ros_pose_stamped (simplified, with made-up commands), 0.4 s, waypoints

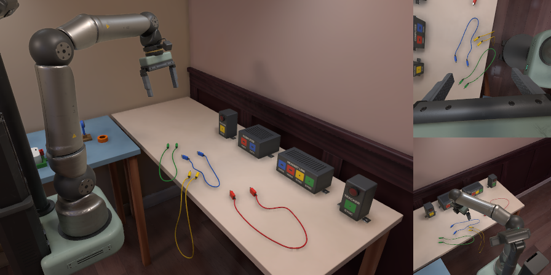R 410 111 346, 7 -22 -97, -97 -24 -2, 110. Camera -64 -844 698, 50 73 -46, 82 -57 -1
pose: {position: {x: 0.4101, y: 0.1113, z: 0.3457}, orientation: {x: 0.780, y: -0.615, z: 0.097, w: 0.064}}
gripper: {position: 0.1100}

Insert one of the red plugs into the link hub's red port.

pose: {position: {x: 0.4226, y: 0.0825, z: 0.3452}, orientation: {x: 0.587, y: -0.808, z: 0.031, w: 0.026}}
